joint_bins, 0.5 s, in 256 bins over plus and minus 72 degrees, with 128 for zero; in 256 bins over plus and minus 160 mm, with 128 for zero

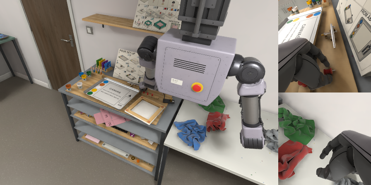R joints -14 22 131 16 -84 14, 380 -329 253, -8 0 -100, 100 0 -8, 11, tips 15 28 125, 22 65 126, 5 43 74, -11 40 66, -27 38 59. L joints 23 6 37 -37 -61 130, 503 445 23, 28 4 -96, 30 -95 4, 9, tips 15 -30 124, 22 -64 126, 5 -44 74, -11 -40 66, -27 -37 59. Torso joints 737. Base. Camera -722 -86 1019, 71 34 -61, 44 -90 2

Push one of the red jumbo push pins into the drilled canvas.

128 128 128 128 128 128 30 128 128 128 128 128 128 128 128 128 128 128 128 128 128 128 128 128 128 128 128 128 1 128 123 128 127 133 128 128 128 128 128 128 128 128 128 128 128 128 128 128
